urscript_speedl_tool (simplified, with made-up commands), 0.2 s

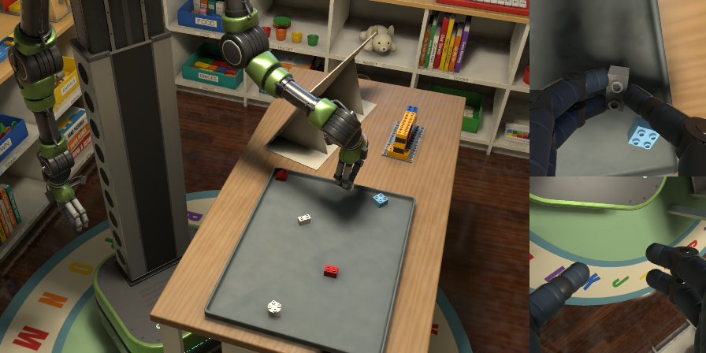R -561 1362 1354, 29 92 -26, 68 -39 -62, 45, tips 0 -32 145, 12 30 147, -12 30 147. L 248 1140 1306, 0 100 0, 64 0 77, 9, tips 0 12 144, 12 -14 147, -12 -14 146. Base. Camera 1989, 1 65 76, 100 -1 0

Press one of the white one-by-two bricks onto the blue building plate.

right: speedl(in_tool([-0.001, -0.002, 0.000, 0.00, 0.00, 0.00]), a=5)
right: rq_move(163)
right: set_thumb([0.000, 0.000, 0.000])
right: set_index([0.000, 0.000, 0.000])
right: set_middle([0.000, 0.000, 0.000])
left: speedl(in_tool([0.011, 0.234, -0.083, 0.01, 0.00, -0.17]), a=5)
left: rq_move(255)
left: set_thumb([0.000, 0.000, 0.000])
left: set_index([0.000, 0.000, 0.000])
left: set_middle([0.000, 0.000, 0.000])
set_base([0.000, 0.000, 0.00])
